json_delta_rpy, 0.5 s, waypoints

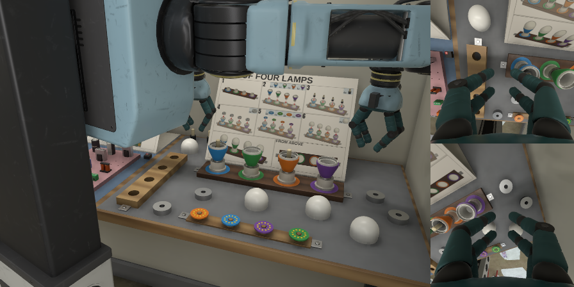R 495 -370 171, 0 0 -100, -18 -98 0, 20, tips 19 -18 131, 19 18 131, -19 18 131, -19 -18 131. L 415 84 146, 9 2 -100, 36 -93 1, 25, tips 19 20 131, 19 -21 131, -19 -21 131, -19 21 131. Base. Camera -336 -492 469, 77 52 -38, 56 -83 1

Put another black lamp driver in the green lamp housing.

{"right": {"position": {"x": 0.1, "y": -0.1, "z": 0.0}, "rotation": {"roll": -0.1, "pitch": 0.0, "yaw": 0.0}, "thumb": {"thumb_x": 0.0, "thumb_y": -0.1, "thumb_z": -0.4}, "index": {"index_x": 0.0, "index_y": -0.6, "index_z": 0.1}, "middle": {"middle_x": 0.0, "middle_y": -0.6, "middle_z": 0.0}, "ring": {"ring_x": 0.0, "ring_y": -0.1, "ring_z": -0.1}}, "left": {"position": {"x": 57.5, "y": 106.3, "z": -28.9}, "rotation": {"roll": 1.8, "pitch": -3.4, "yaw": 22.6}, "grip": 0.23, "thumb": {"thumb_x": 0.0, "thumb_y": 0.2, "thumb_z": 0.0}, "index": {"index_x": 0.0, "index_y": -0.4, "index_z": -0.1}, "middle": {"middle_x": 0.0, "middle_y": -0.5, "middle_z": -0.1}, "ring": {"ring_x": 0.0, "ring_y": 0.4, "ring_z": 0.0}}, "base": {"forward": 0.1, "left": -0.1, "turn_left": 0.0}}
